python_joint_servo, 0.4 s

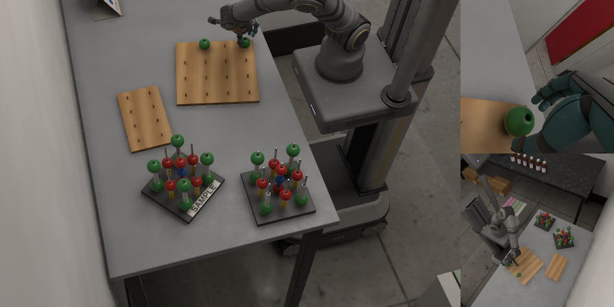R joints -23 33 -51 123 -11 51 121, 293 -213 51, 0 0 -100, -76 -64 0, 47, tips 12 9 105, 18 69 105, 3 69 105. Torso joints 575. Base. Camera 718 1083 1484, -15 -52 -84, -96 27 1
arm.servo_j([-0.400, 0.582, -0.894, 2.149, -0.187, 0.888, 2.111])
arm.gripper.move(0.047)
arm.move_thumb(0.012, 0.009, 0.105)
arm.move_index(0.018, 0.069, 0.105)
arm.move_middle(0.003, 0.069, 0.105)
torso.move(0.575)
base.move(0.000, 0.000, 0.000)

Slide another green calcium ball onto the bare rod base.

arm.servo_j([-0.356, 0.640, -0.855, 2.127, -0.154, 0.848, 2.101])
arm.gripper.move(0.036)
arm.move_thumb(0.013, 0.016, 0.105)
arm.move_index(0.018, 0.063, 0.105)
arm.move_middle(0.003, 0.064, 0.105)
